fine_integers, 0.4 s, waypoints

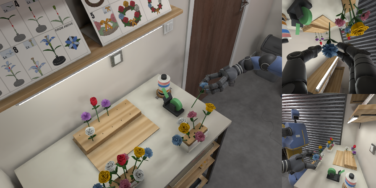R 821 -338 250, 16 95 -27, -91 25 33, 45, tips 0 -34 177, 15 34 178, -15 33 178. Base. Camera 176 380 1156, 62 -31 -72, -50 -86 -6
82144,-33796,24955,-10189,17531,11759,4546,0,-3439,17653,1517,3410,17779,-1517,3306,17792,0,0,0

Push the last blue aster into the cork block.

74555,-36903,21455,-10288,17389,11974,3105,0,-2313,17380,1517,2463,17587,-1517,2410,17599,5,4,8
